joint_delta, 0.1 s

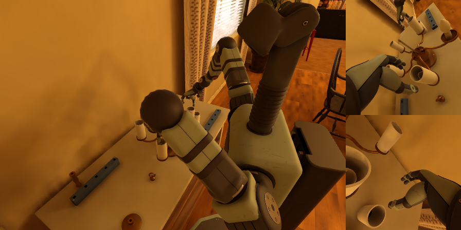R joints 153 43 -54 104 -30 -2 -46, 370 -566 973, -1 1 -100, 98 -19 -1, 63, tips 13 1 105, 20 77 106, 5 77 106, -8 34 55. L joints 137 -7 42 104 -1 -7 -44, 422 -137 1051, 5 -1 -100, -28 96 -2, 61, tips 13 -2 105, 20 -76 105, 5 -76 105, -8 -34 50. Torso joints 793. Base. Camera 177 440 1642, 23 -77 -60, -96 -27 -2

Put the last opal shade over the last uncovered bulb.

R491542453529462555463501t500500500i500500500m500499500r500500500 L532567471539494477490502t500501500i500499500m500499500r500500504 B500500500
